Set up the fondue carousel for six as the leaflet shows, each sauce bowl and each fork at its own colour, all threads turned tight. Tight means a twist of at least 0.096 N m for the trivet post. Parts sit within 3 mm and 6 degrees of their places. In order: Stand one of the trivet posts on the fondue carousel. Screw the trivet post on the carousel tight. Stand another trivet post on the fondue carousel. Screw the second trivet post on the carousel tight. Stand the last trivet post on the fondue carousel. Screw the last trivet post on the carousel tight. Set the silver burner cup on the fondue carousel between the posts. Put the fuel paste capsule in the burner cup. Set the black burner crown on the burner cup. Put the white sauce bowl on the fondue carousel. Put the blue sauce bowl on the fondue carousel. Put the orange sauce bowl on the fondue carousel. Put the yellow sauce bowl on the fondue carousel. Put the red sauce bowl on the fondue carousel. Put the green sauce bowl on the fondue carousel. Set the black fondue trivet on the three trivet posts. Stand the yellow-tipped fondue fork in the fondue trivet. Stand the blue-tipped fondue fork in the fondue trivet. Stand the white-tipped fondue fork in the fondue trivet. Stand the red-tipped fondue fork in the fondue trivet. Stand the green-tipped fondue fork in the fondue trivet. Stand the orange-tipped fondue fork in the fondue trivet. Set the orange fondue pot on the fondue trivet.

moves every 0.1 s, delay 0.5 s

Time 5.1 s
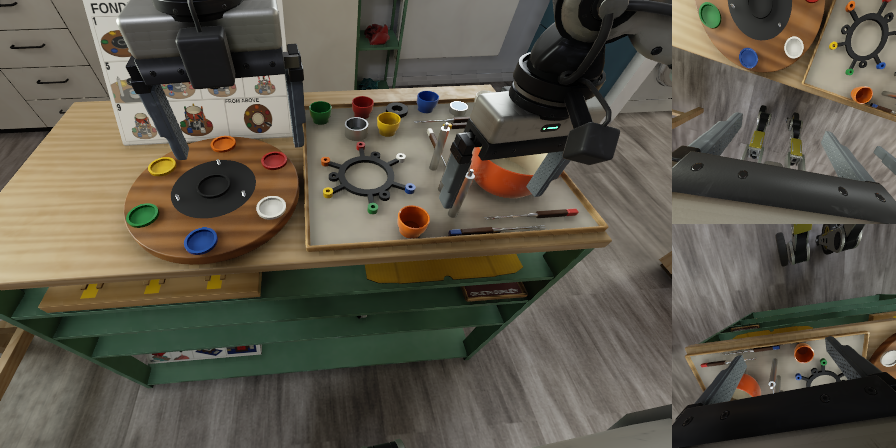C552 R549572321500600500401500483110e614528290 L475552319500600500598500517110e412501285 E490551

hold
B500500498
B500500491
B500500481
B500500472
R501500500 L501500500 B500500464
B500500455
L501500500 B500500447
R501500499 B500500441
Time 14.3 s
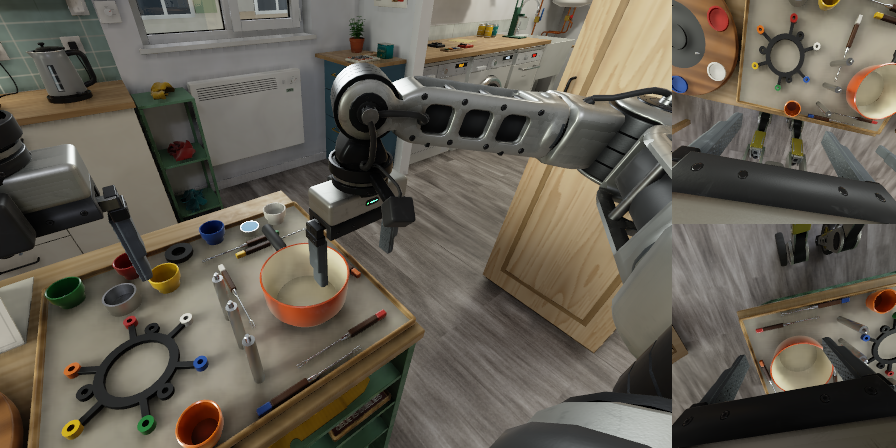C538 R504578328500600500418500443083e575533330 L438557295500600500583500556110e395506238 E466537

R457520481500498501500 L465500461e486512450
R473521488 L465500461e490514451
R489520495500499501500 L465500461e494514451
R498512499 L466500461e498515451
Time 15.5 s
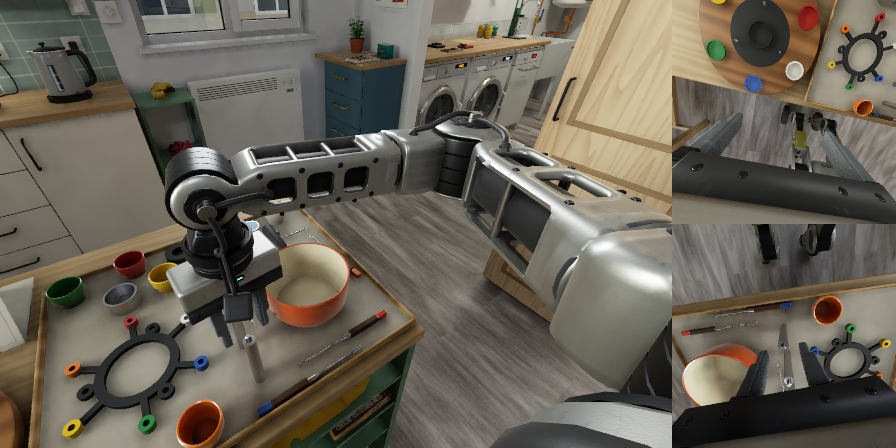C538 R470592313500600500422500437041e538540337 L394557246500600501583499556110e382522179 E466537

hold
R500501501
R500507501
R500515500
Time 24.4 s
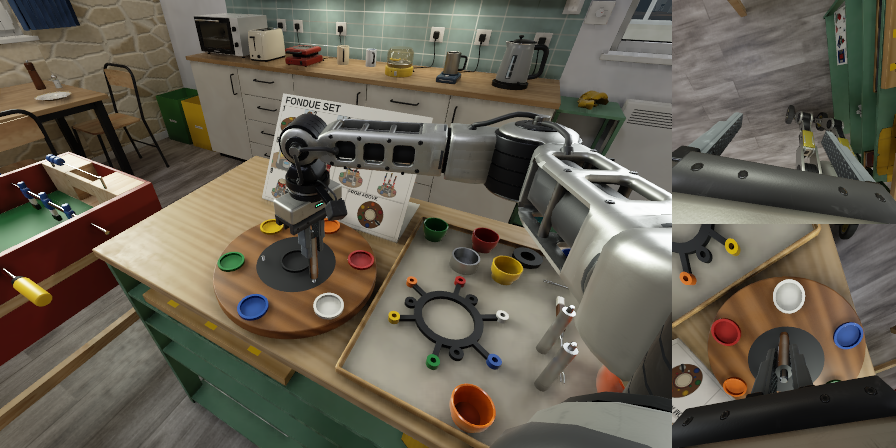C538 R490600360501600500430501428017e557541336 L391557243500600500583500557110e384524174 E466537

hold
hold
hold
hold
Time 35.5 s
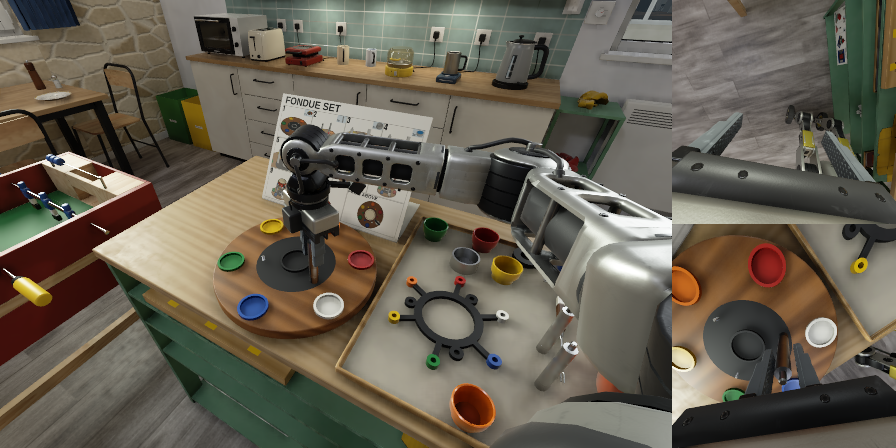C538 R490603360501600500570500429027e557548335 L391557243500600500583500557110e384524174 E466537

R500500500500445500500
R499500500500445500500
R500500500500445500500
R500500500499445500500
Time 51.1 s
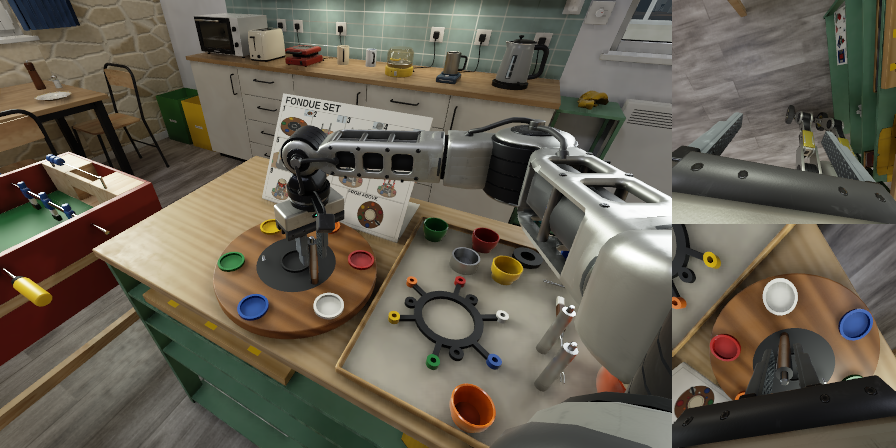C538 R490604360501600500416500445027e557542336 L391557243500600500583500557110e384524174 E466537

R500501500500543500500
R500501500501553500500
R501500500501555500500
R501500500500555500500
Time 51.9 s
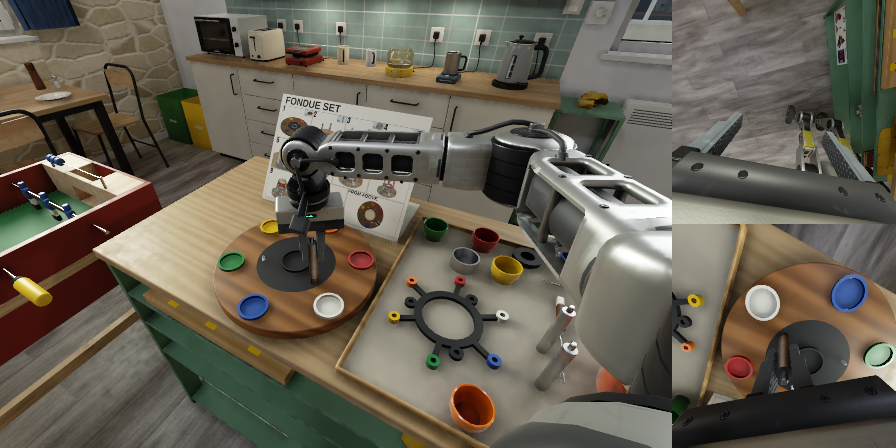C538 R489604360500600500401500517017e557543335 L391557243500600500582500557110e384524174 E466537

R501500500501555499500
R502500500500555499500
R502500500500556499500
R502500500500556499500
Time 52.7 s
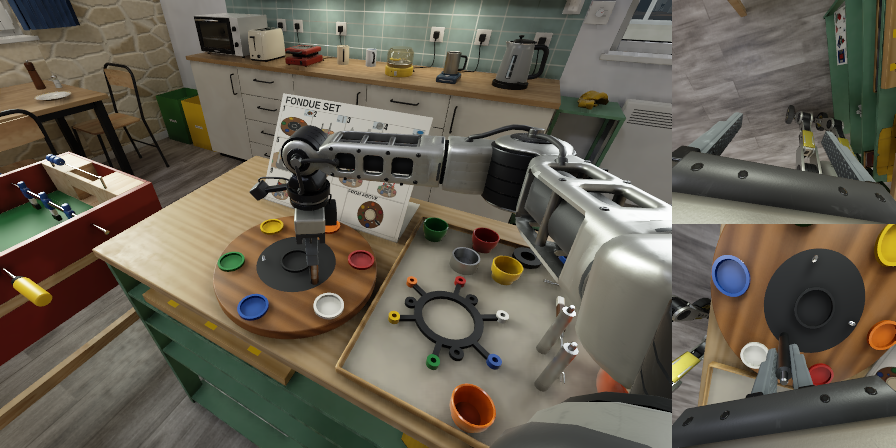C538 R489604360500600500524500597017e557545335 L391557243500600500582500557110e384524174 E466537

R501500499500555499500e500499500
R501500499500555499500
R501500499500555499500
R501500499500555499500
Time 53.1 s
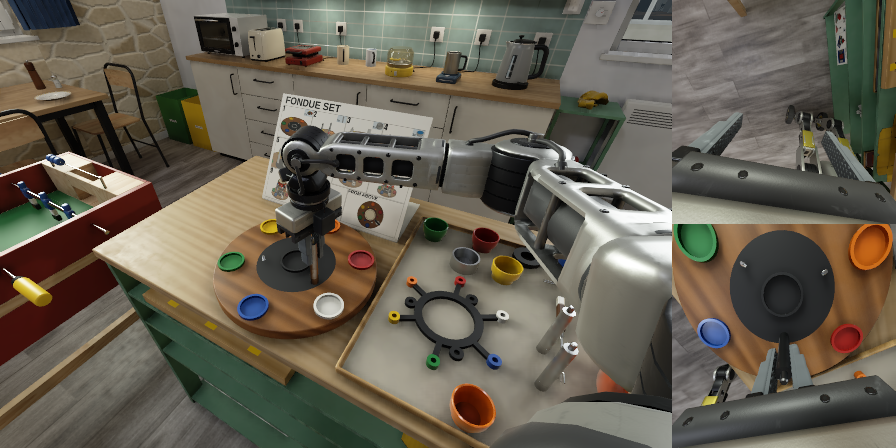C538 R489604360500600500588500548017e557547335 L391557243500600500583500557110e384524174 E466537

R501500499500556499500
R501500499500556500500
R501500500500556500500
R502500500500557500500
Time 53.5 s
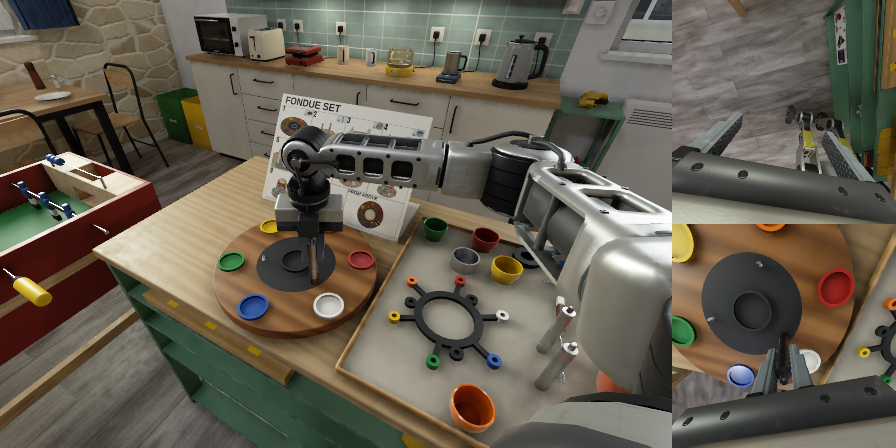C538 R489604360500600500598500479017e557547335 L391557243500600500583500557110e384524174 E466537

R501500500500553500500
R501500500500534500500
hold
hold
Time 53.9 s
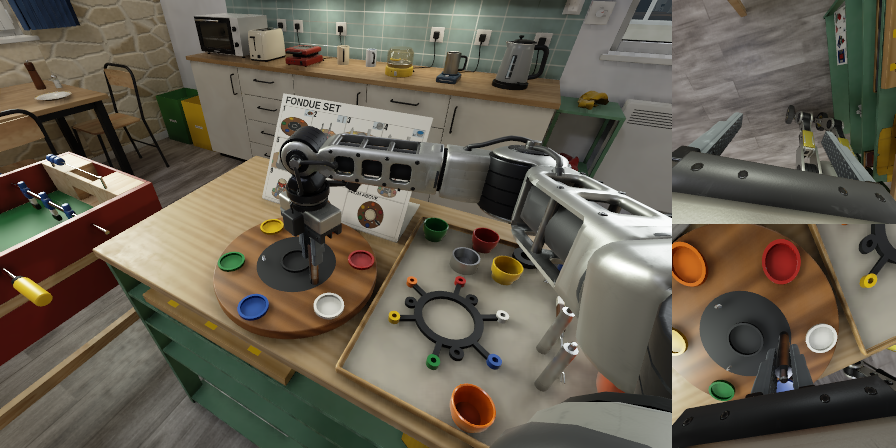C538 R490604360501600500543500410018e557549334 L391557243500600500583500557110e384524174 E466537

R501500500500501500500
hold
hold
R500500500500501500519
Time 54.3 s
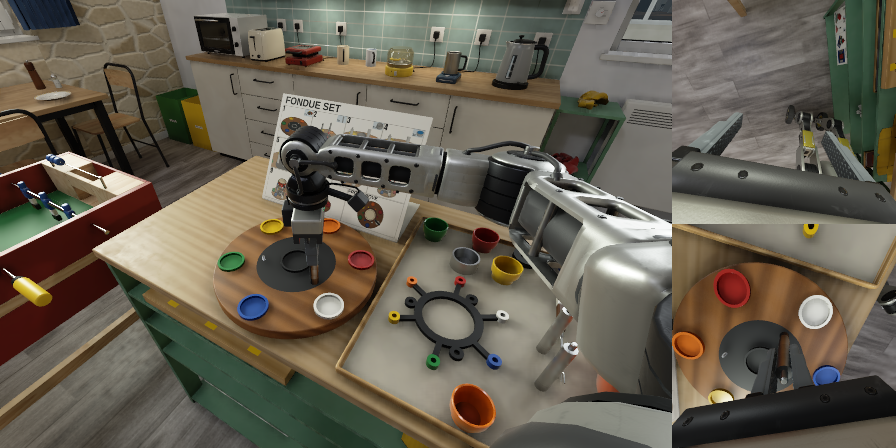C538 R490604360501600500494500400018e556550334 L391557243500600500582500557110e384524174 E466537

hold
R500500500
hold
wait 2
R500490500
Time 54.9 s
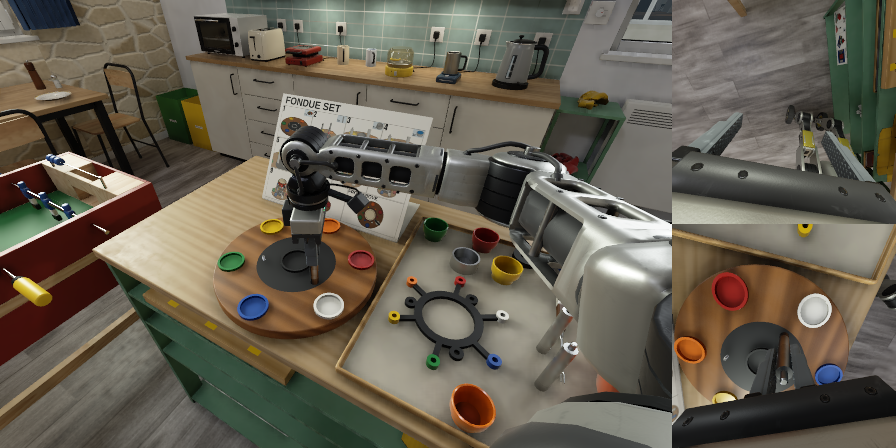C538 R490604360501600500493500400036e556550334 L391557243500600500582500557110e384524174 E466537

R500478500
R501465499500499500500
R506457497500497500500
R523462492500493500500e524481498
R540473486500487500500
R547486484499480500500
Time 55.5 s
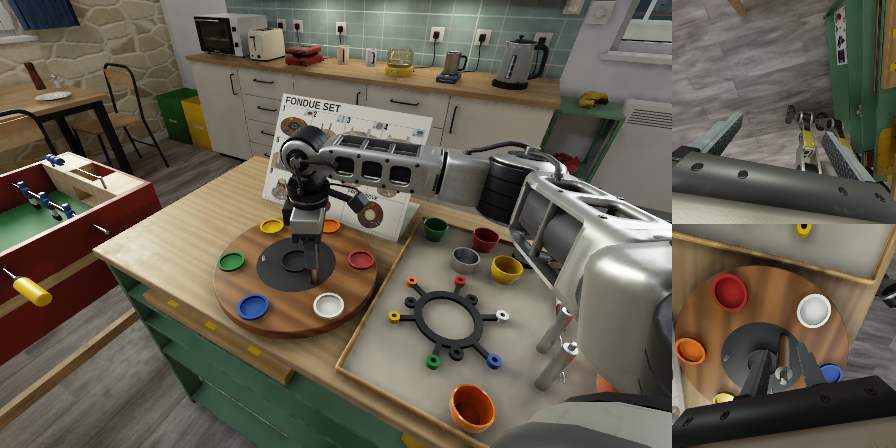C538 R490601360501600500493500400036e557548335 L391557243500600500582500557110e384524174 E466537

R545493485499474500503
R547498484499470499500
R552500482500468499500
R556500480500470500500
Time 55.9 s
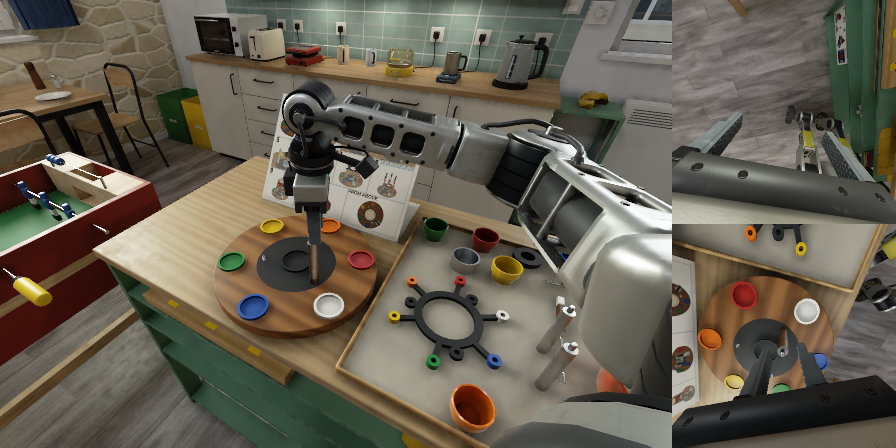C538 R497585358501600501501501400036e566541334 L391557243500600500582500557110e384524174 E466537

R557500480499472500500
R557500481499472500500
R557501480499473500500
R557500480500473500500
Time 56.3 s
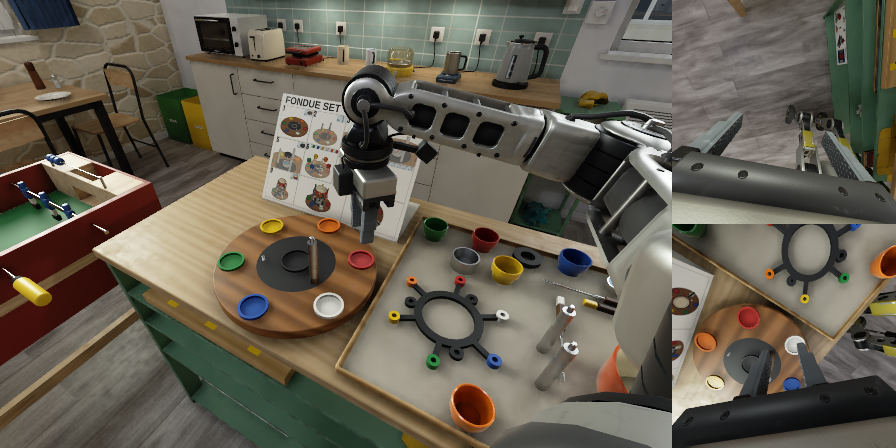C538 R520582350501600501545500411039e586538324 L391557243500600500583500556110e384524174 E466537

R556500480500472499503
R553501481500469499500e521487446
R550502483499468500500e516490448
R548503484499471500500e511491451
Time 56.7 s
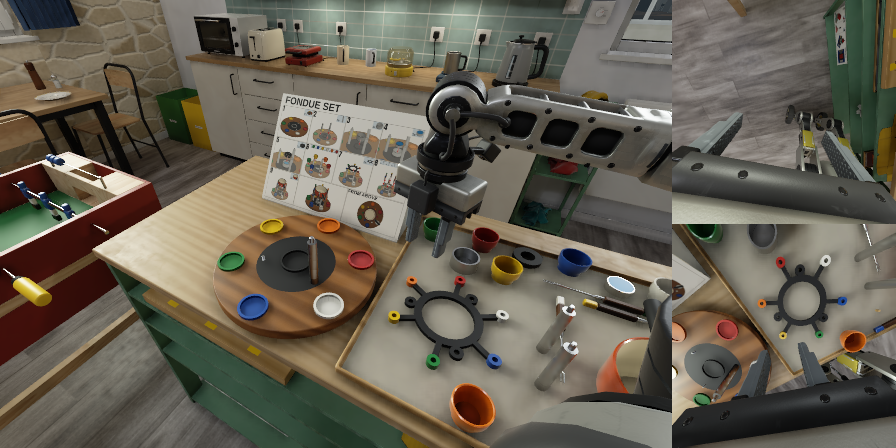C538 R542582342500600500574500433039e607531304 L391557243500600500583500557110e384524174 E466537

R546506484500475499500
R543511485500480500500
R539516487500486500500
R525518492500492499500
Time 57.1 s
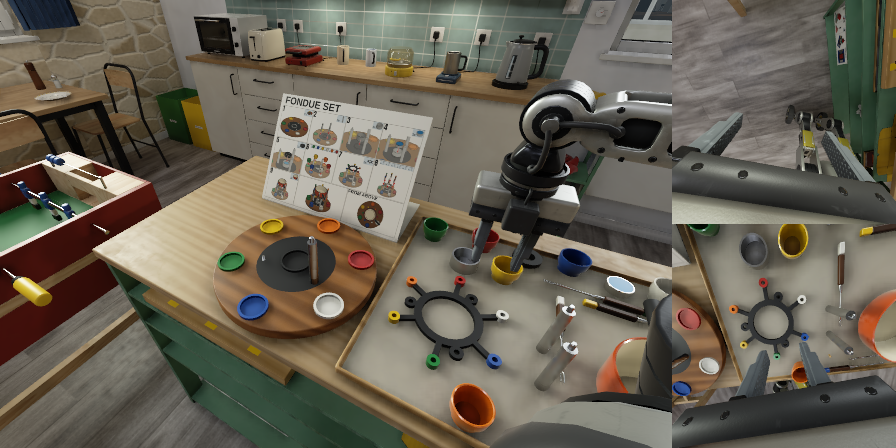C538 R565583334500600501595500470042e617524280 L391557243500600500582500557110e384524174 E466537

R510517497500496499500
R502511499
hold
hold
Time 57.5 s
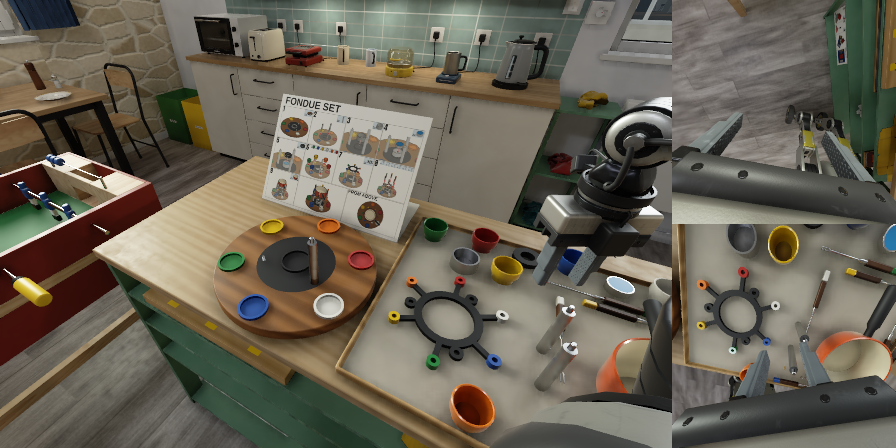C538 R586587327499600500600501506042e618521263 L391558243500600500582500557110e384524174 E466537

hold
hold
hold
hold
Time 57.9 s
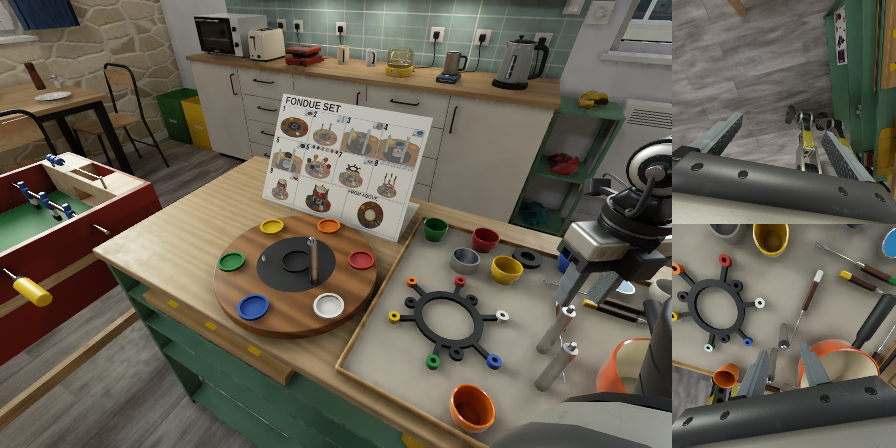C538 R589592326500600500600500509042e618521262 L391557243500600500582500557110e384524174 E466537

R500507501e501505501
R500515501
R500522501
R500526500
R500524500
R500519501
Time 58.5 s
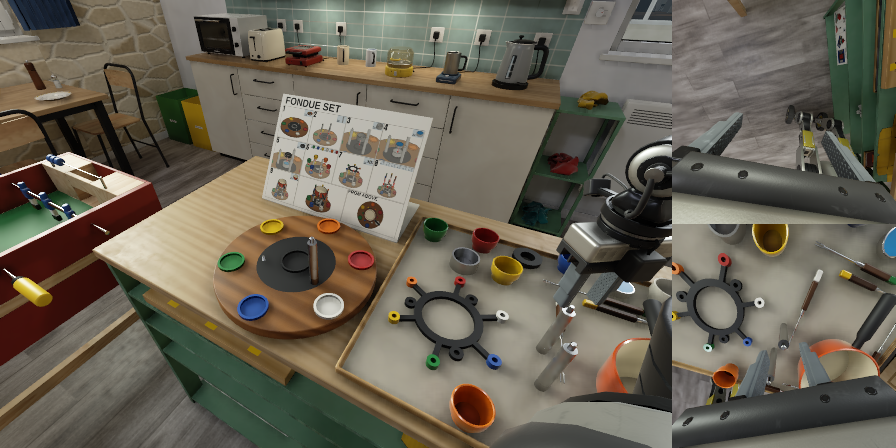C538 R589593326500600500600500509042e619522262 L391557243500600500583500557110e384524174 E466537

R500514500
R500510500
R500505500
hold
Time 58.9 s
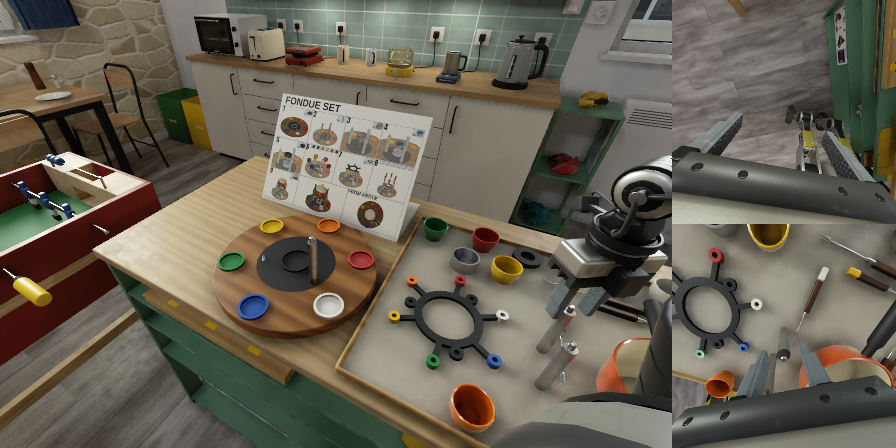C538 R589602326500600500600500509042e619522265 L391557243500600500583500557110e384524174 E466537

hold
R500500500500500500460
R500500500500500500460
R500500500500500500466
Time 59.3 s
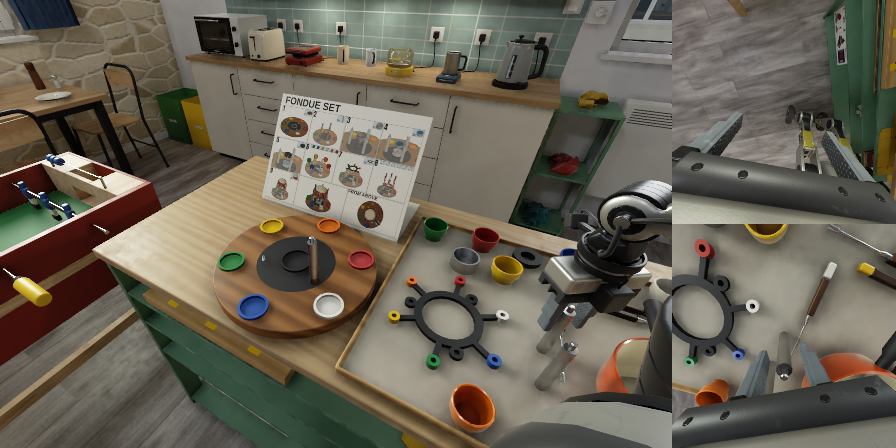C538 R589608326500600500600500509042e619523268 L391557243500600500583500557110e384524174 E466537

hold
hold
hold
R500491500
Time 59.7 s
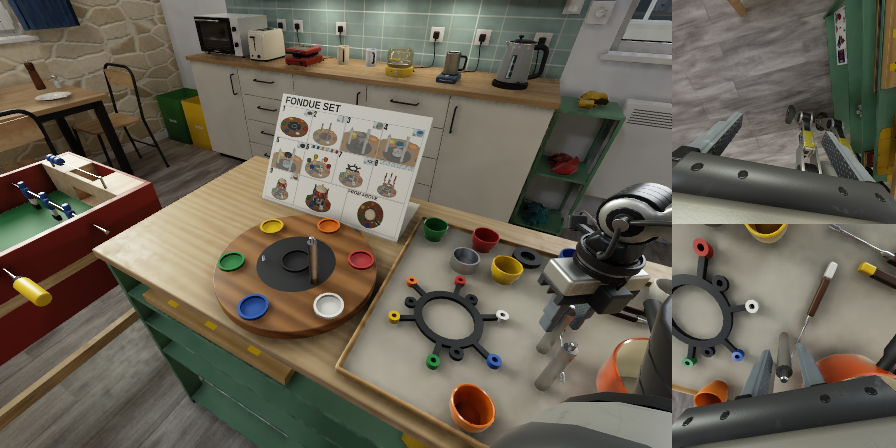C538 R589608326500600500600500509017e619523268 L391557243500600500582500557110e384524174 E466537

R499480501500499500500e501501491
R491470505500495500500
R481467511500491500500
R468474520499489500500
R459484527499487500500
R459492527500479500500
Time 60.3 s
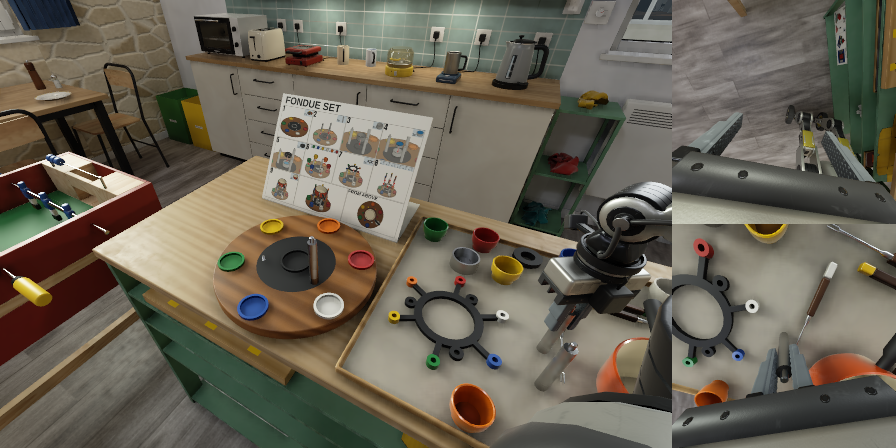C538 R589605326500600500600500509017e619523266 L391557243500600500582500557110e384524174 E466537

R463496523500470500500
R460497525500467500500
R454498530500469501500
R450498532500471501500
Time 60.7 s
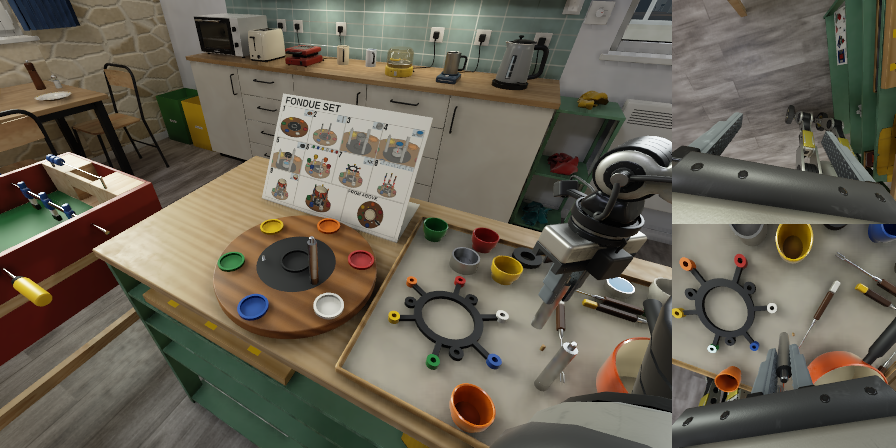C538 R576593334500600500597500525017e617524277 L391557243500600500582500557110e384524174 E466537

R450498532501472500500
R450498532501472500500
R449498532500473500500e459513544
R449498532500473500500e456508539
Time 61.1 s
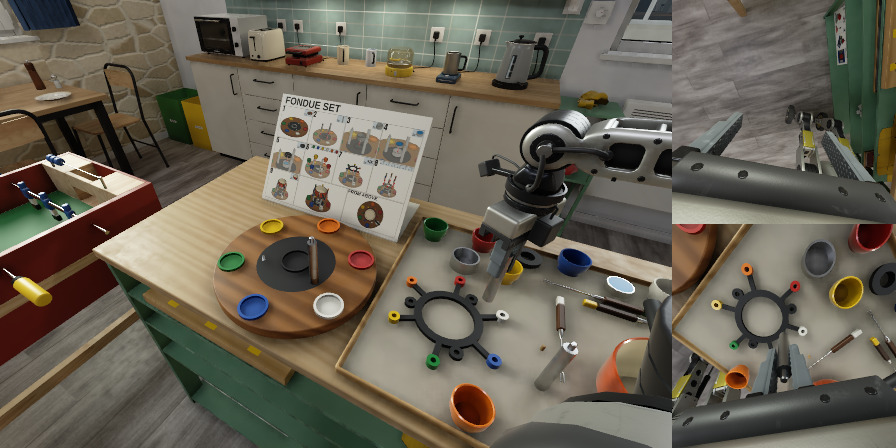C538 R558591346500600499575500566017e611529297 L391557243500600500583500557110e384524174 E466537

R449497532501472500500
R450498532501472500500
R450499532501472501500
R455500529500469501500
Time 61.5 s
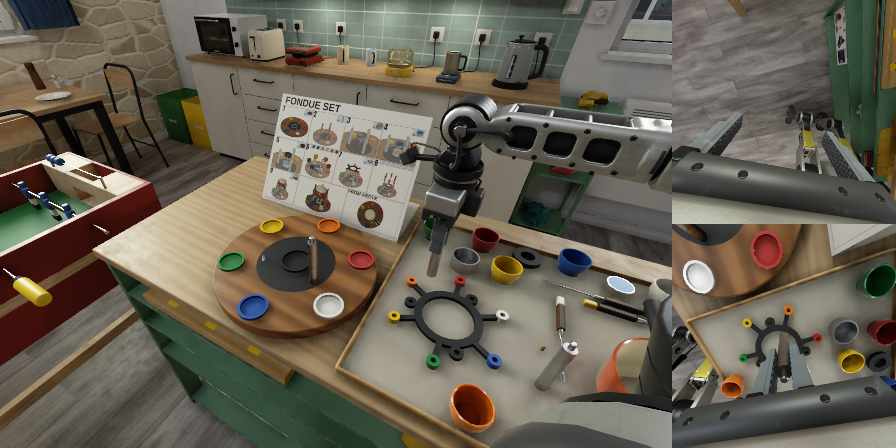C538 R539591358500600499546500589017e595536318 L391557243500600500582500557110e384524174 E466537

R460500526500468500500
R462502524501472500500
R462505525501478501500
R463510525501483501500
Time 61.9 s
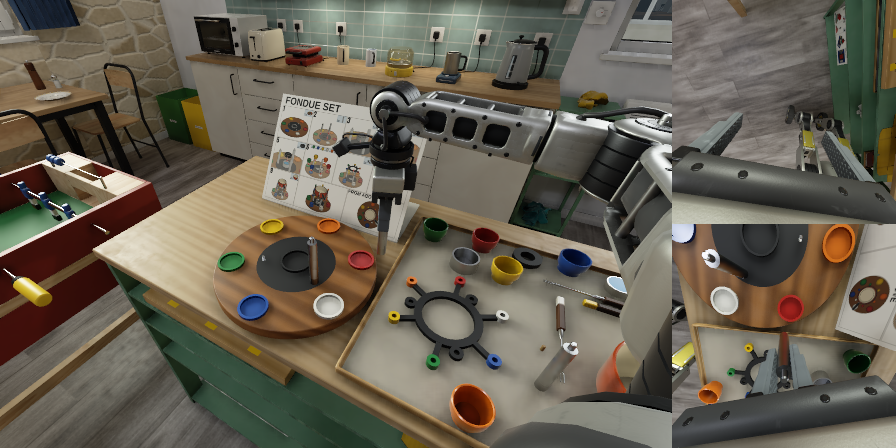C538 R517590372501600499506501600017e573539331 L391557243500600500583500557110e384524174 E466537

R466516523501487500500
R479519514501492500500
R493518506501497500500
R501511503
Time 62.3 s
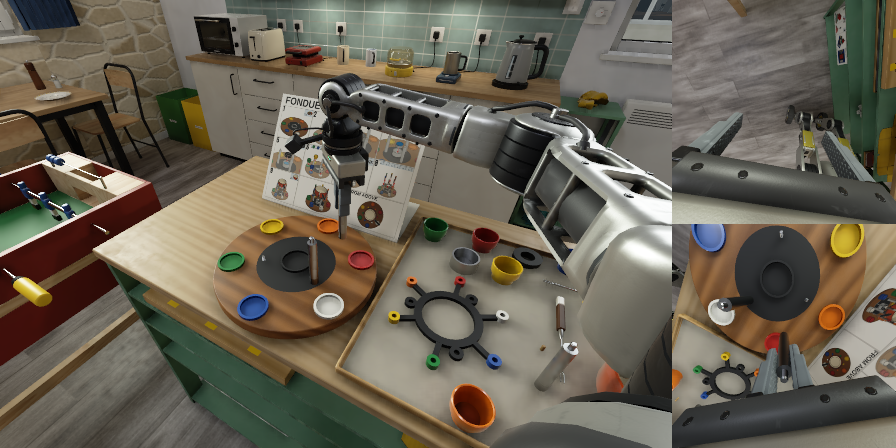C538 R497591384500600499460501592017e551539337 L391557243500600500582500557110e384524174 E466537

R501504501
hold
R500500500500500500500
hold
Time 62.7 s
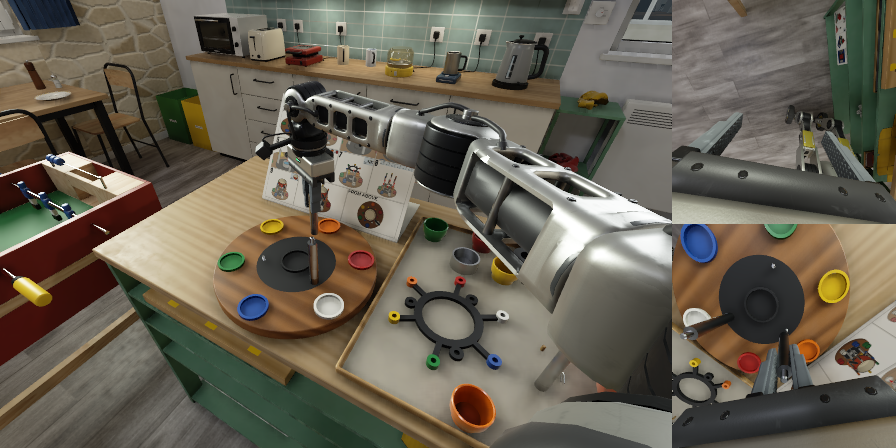C538 R488597390501600499448501586017e535541336 L391558243500600500583500557110e384524174 E466537

hold
hold
R500501500
R500502500
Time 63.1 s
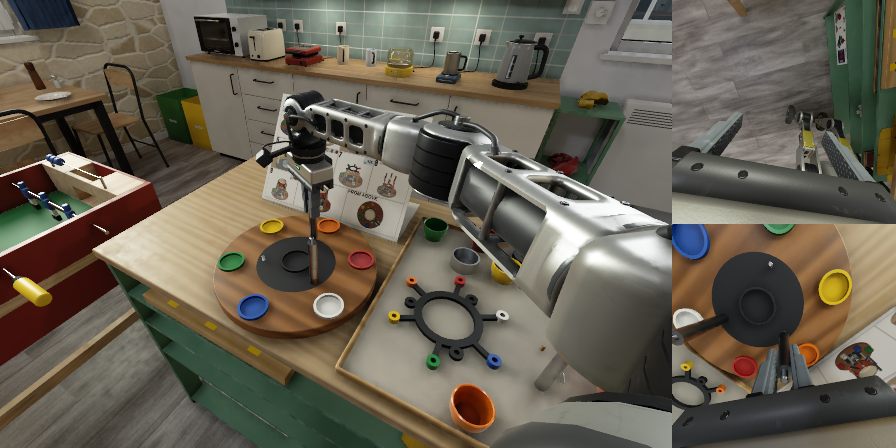C538 R487599391500600500448500586017e534541336 L391557243500600500582500557110e384524174 E466537

R500504500500500501500
R500505500
R500506500
R500506500
R500505499
R500503500
hold
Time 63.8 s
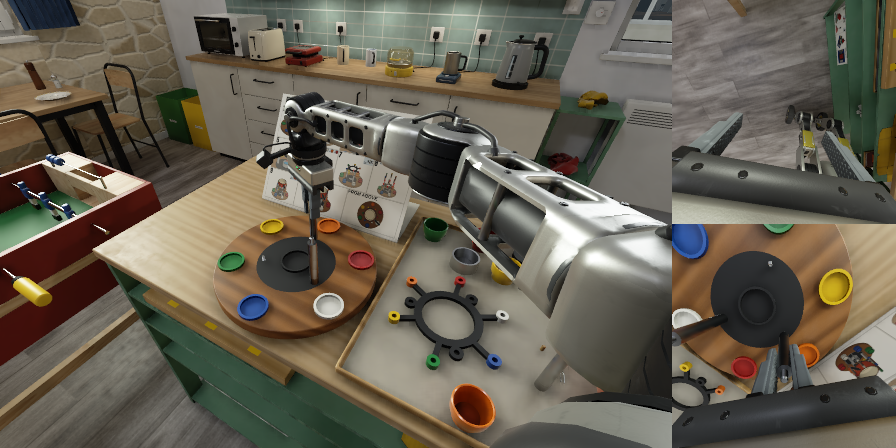C538 R487600391500600500448500586017e534542336 L391557243500600500583500557110e384524174 E466537

hold
hold
hold
R501502500500521500500
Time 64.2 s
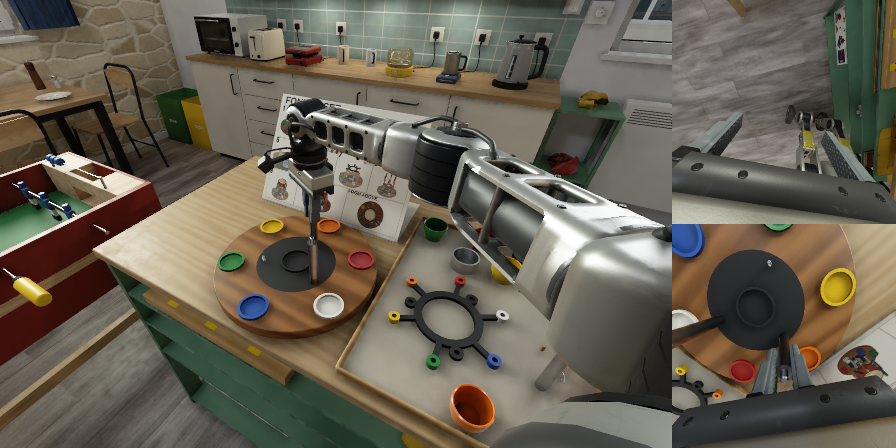C538 R487602390499600500448500586017e534543336 L391557243500600500583500557110e384524174 E466537

R501502500500543500500
R501502500500552500500
R501502500500553500500
R501502500499553500500
R501502500499552500500
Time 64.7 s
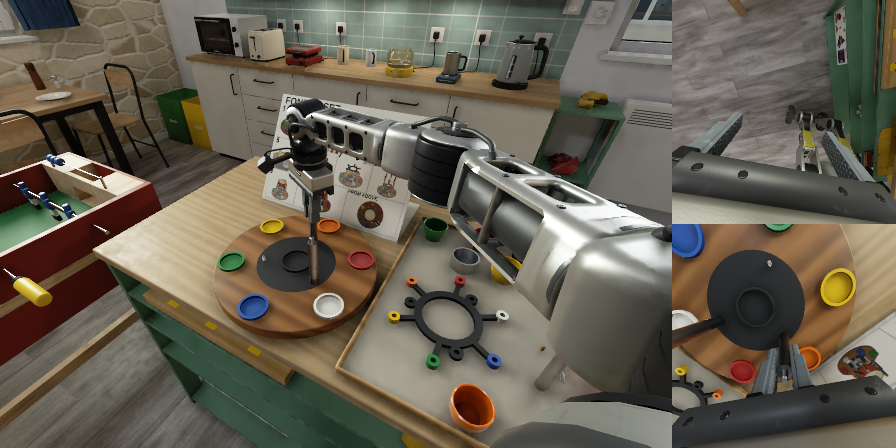C538 R487602391499600500459500591017e534543336 L391557243500600500582500557110e384524174 E466537

R501502499499552500500
R501502499499553500500
R501502499499553500500
R500502499499552500500
